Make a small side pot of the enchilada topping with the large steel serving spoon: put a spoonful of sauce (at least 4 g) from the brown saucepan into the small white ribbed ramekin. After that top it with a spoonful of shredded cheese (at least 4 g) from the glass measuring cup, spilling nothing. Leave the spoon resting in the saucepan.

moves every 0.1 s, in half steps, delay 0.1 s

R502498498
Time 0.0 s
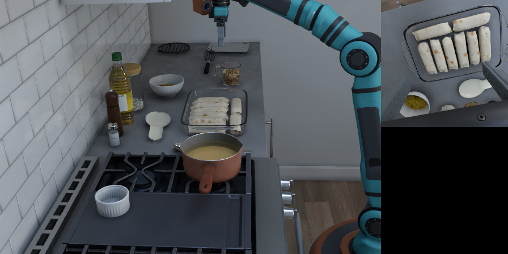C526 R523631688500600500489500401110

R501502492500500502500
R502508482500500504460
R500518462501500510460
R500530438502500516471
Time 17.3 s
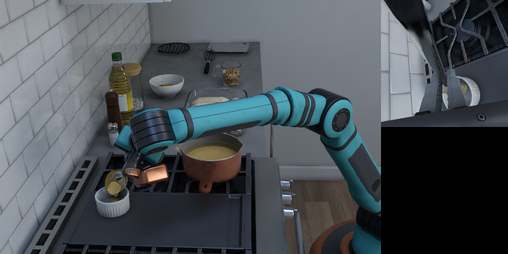C526 R453659529465562570584554494010

R495488472545466489500
R499492470547468487500
R499492468545470487500
R499494470541474488500
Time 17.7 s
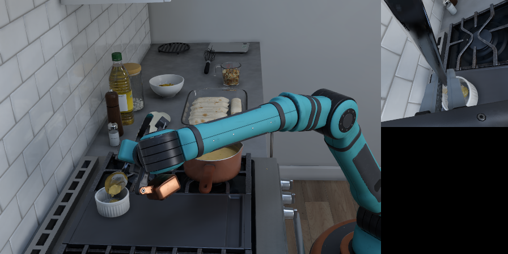C526 R452658524454544577586543527010

R499494474535478488500
R498494484523484492500
R501496490514490495500
R502496498506496497500
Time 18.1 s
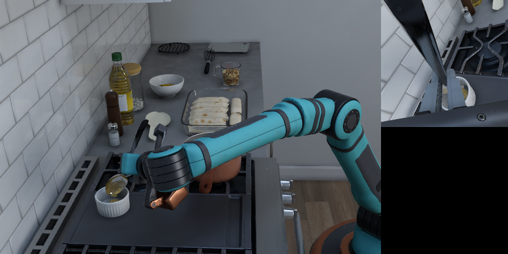C526 R452657520448535578585533542010

hold
hold
hold
hold
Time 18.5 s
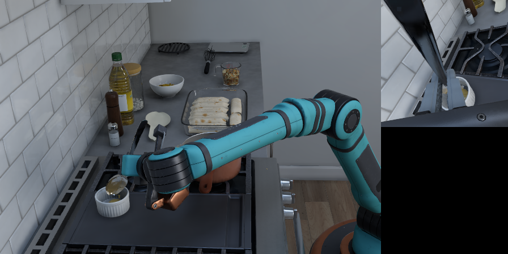C526 R452657520448534578585532543010

hold
hold
hold
hold
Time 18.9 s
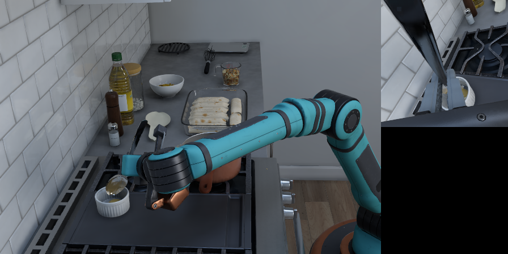C526 R452657520448534578585532543010

hold
hold
R505494506496504504500
R505494508491508507500
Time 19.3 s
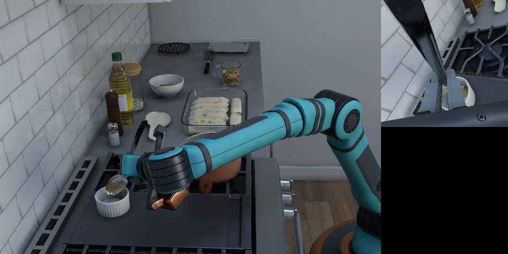C526 R452657520448534578585533542010

R507492511481514514500
R508490515472522521500
R510488523460530526500
R511486529449536531500
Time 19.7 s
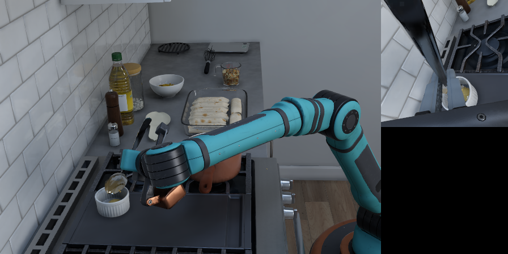C526 R453657522452540578584546528010

R515488533439538532500
R520488534431538533500
R525492532427538534500
R529494531425536534500
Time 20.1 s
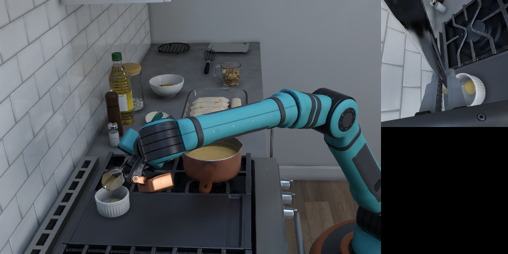C526 R455655527459559570576564490010

R531500529425532534500
R533502529423528532500
R533504531420526528500
R532506535420522524500
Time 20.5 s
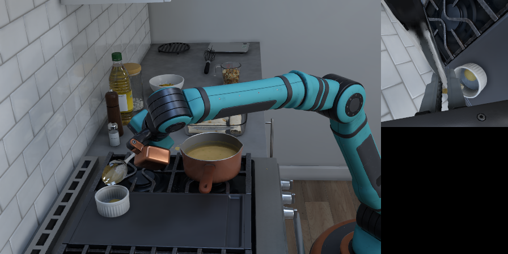C526 R460656531457577548558564450010

R535508545424520522500
R538510558431520517500
R546512576439522514500
R554514591449524513500
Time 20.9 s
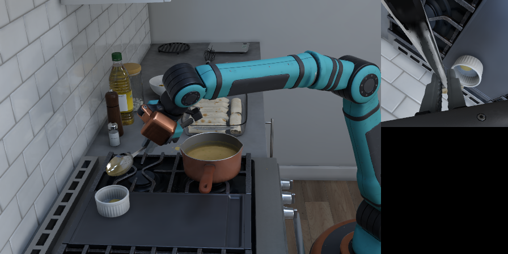C526 R465658540452586520544543421010

R559516603457526512500
R564516610461528512500
R564516612463530512500
R564516614465530512500
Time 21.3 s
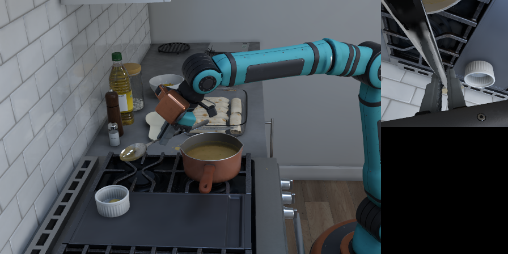C526 R475662556448585507529525407010

R562514614465528512500
R562514614467526513500
R560512618471526511500
R561510622477526510500
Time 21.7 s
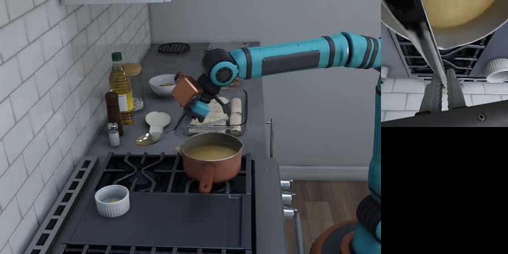C526 R485665575443582499513508401010

R561504626485526508500
R564502630491526507500
R564498634496524504500
R564496638498524502500
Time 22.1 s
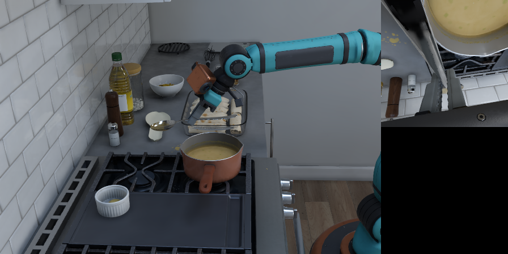C526 R493666593440580500500500400010

R563494640500524500500
R563494640502526500500
R561494641502526500500
R561494643502526500500
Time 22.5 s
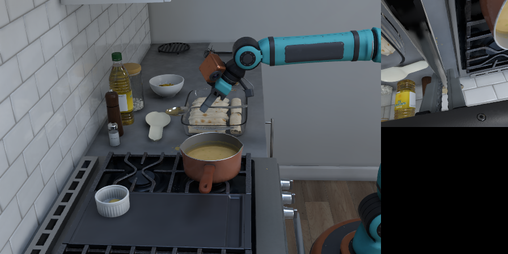C526 R505665618440579509485499401010

R559494643502524500500
R559494643502524500500
R557494641502524500500
R557494643502526498500
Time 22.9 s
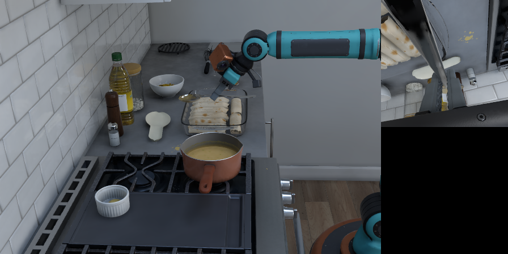C526 R514665641442579516472499404010

R555494643502526498500
R555494643502526500500
R553494643502526500500
R553494643502526500500
